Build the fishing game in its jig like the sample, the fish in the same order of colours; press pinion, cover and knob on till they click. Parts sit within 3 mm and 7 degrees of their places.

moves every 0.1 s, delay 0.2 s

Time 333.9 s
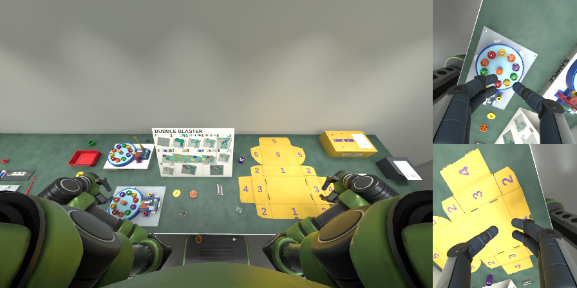C554 R620655299500600500467500405022t500480646i512519647m488519647e558652245 L380657296500600500465500594025t500522646i512479647m488479647e446652242 E500554

B500532500
B500520500
B500508500
hold
hold
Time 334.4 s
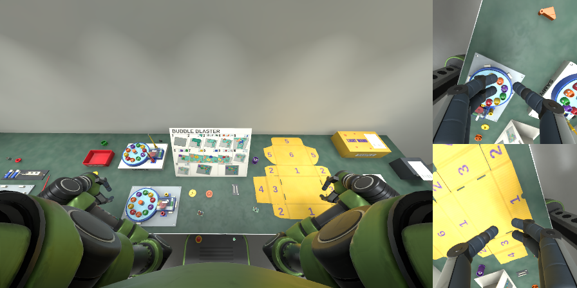C554 R621655299500600500467500406022t500480646i512519647m488519647e559652245 L380657296500600500465500594025t500522646i512479647m488479647e447652242 E500554

hold
hold
hold
R492501508500498500500
R486504518500496500500
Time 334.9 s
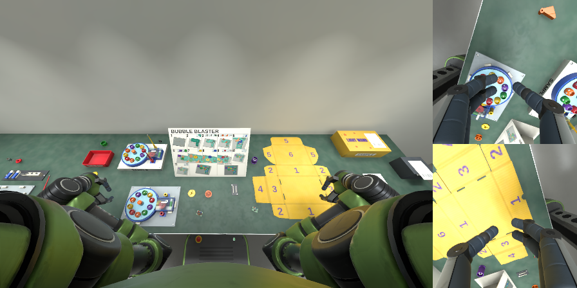C554 R620655299500600500467500405022t500480646i512519647m488519647e558652245 L379657296500600500465500594025t500522646i512479647m488479647e445652242 E500554

R477507532500493500500
R470509541500491500500
R465511547501488501500
R463511549501486501500
R463511550501485501500
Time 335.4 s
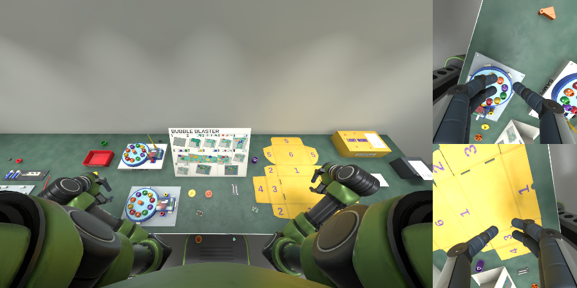C554 R609658313500600499478499403022t500480646i512519647m488519647e557652245 L379657296500600500465500594025t500522646i512479647m488479647e445652242 E500554

R462511551501484501500
R462511551501483501500
R462511551501483501500
R462511550501482501500
R462511550501482501500
